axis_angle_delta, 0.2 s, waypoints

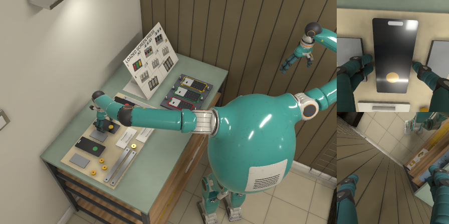R 267 -350 1153, 0 0 -100, 0 100 0, 126, tips 0 -75 146, 12 74 147, -12 74 147. L 380 669 822, -1 -1 -100, 74 -67 0, 74, tips 0 46 145, 12 -45 146, -12 -45 147. Base. Camera -711 571 2262, 60 -15 -79, -23 -97 0

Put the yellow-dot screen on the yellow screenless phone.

right position: 0.0 0.0 0.0
left position: 0.0 0.0 -0.2; rotation: -0.85 -0.52 -0.06 0.4; gripper: 5.5; thumb: 0.0 -0.5 0.0; index: 0.0 0.6 0.0; middle: 0.0 0.5 0.0
base: 0.0 0.0 0.0
